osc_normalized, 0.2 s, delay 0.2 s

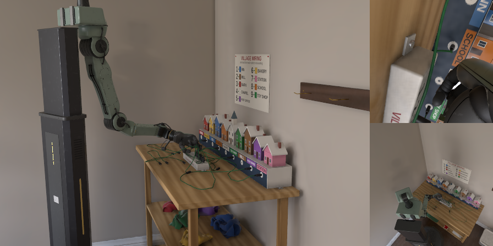R 560 -229 58, -33 -88 -35, 94 -35 -1, 20, tips 21 28 128, 23 83 130, 8 52 85, -13 49 75. Base. Camera -1096 -1793 613, 70 69 -17, 70 -71 -2

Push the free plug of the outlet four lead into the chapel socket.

[-0.011, 0.082, 0.085, 0.116, -0.206, -0.240, 0.32, -0.004, -0.010, 0.023, -0.006, 0.022, 0.037, 0.001, -0.001, 0.007, 0.000, 0.000, 0.000, 0.000, 0.000, 0.000]
